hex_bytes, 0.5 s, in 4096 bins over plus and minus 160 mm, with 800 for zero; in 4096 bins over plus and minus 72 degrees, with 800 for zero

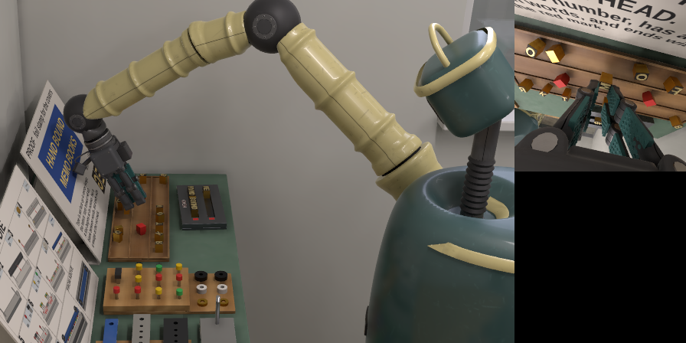R -237 933 1764, 47 88 2, -3 0 100, 16. Base. Camera 997, 2 43 90, 100 -5 0

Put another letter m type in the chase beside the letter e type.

54893D81997880F9FFFF9800800800
